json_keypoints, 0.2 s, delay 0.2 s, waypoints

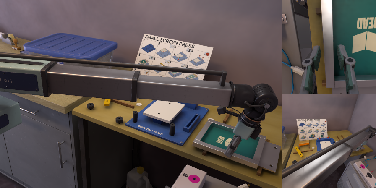R 438 -852 49, 0 26 -97, 100 0 0, 35. Base. Camera -399 -952 644, 78 44 -45, 51 -86 4
{"arm": {"points": [438.6, -882.6, 165.3, 410.7, -851.9, 49.3, 465.7, -852.0, 49.2]}, "base": [0.0, 0.0, 0.000]}

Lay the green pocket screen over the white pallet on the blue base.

{"arm": {"points": [439.7, -882.0, 149.0, 410.6, -852.1, 33.1, 465.5, -851.8, 32.5]}, "base": [0.0, -0.5, 0.000]}
